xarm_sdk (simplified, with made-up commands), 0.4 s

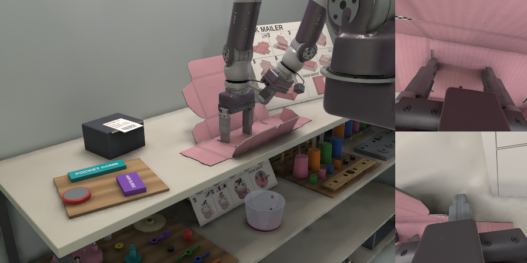R 535 -140 35, 47 32 -83, 2 -94 -35, 0. L 449 61 15, 1 0 -100, -1 -100 0, 79. Base. Camera -221 797 404, 70 -62 -36, -67 -74 -3
right.set_servo_cartesian([534.6, -140.4, 35.0, -157.1, -26.2, -9.5])
right.set_gripper_position(0)
left.set_servo_cartesian([449.0, 61.3, 15.0, -179.9, -0.3, -0.3])
left.set_gripper_position(716)
base.move(0.0, 0.0, 0.0)

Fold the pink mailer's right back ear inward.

right.set_servo_cartesian([483.5, -117.3, 46.4, -153.3, -17.1, -7.1])
left.set_servo_cartesian([447.4, 62.1, 4.4, -179.7, -0.4, -0.5])
left.set_gripper_position(724)
base.move(-0.1, 0.0, 0.0)
